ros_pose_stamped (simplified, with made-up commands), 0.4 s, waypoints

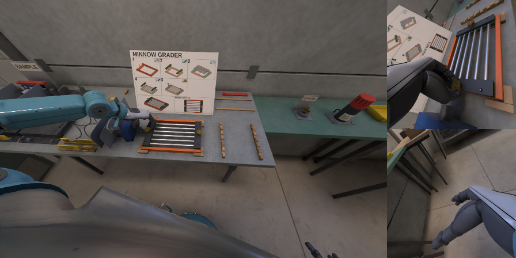R 212 -398 783, 84 22 -49, 0 -91 -42, 96, tips 15 -12 123, 21 106 124, 4 106 125. L 417 349 896, 0 1 -100, -86 52 1, 15, tips 17 -32 123, 24 -65 125, 5 -59 123. Base. Head 18 52. Camera 135 25 1368, 58 19 -79, 32 -95 0
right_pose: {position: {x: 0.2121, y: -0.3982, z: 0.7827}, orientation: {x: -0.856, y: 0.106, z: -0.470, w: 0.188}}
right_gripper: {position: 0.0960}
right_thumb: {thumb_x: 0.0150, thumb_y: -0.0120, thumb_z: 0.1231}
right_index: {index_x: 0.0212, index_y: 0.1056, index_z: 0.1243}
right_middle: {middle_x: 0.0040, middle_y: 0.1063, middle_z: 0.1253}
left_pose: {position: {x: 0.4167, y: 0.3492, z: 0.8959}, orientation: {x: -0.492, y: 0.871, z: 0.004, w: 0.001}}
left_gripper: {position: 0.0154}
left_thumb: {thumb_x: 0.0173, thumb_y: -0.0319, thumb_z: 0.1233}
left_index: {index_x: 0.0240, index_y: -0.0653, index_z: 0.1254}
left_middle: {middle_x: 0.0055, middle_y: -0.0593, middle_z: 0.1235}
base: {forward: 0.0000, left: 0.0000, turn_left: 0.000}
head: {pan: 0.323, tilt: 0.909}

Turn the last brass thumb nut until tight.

right_pose: {position: {x: 0.2123, y: -0.3987, z: 0.7829}, orientation: {x: -0.856, y: 0.106, z: -0.470, w: 0.188}}
left_pose: {position: {x: 0.4162, y: 0.3459, z: 0.8965}, orientation: {x: -0.300, y: 0.954, z: 0.004, w: 0.001}}
left_gripper: {position: 0.0004}
left_thumb: {thumb_x: 0.0150, thumb_y: -0.0536, thumb_z: 0.1158}
left_index: {index_x: 0.0221, index_y: -0.0506, index_z: 0.1204}
left_middle: {middle_x: 0.0057, middle_y: -0.0530, middle_z: 0.1203}
base: {forward: 0.0001, left: 0.0004, turn_left: 0.000}
head: {pan: 0.321, tilt: 0.909}
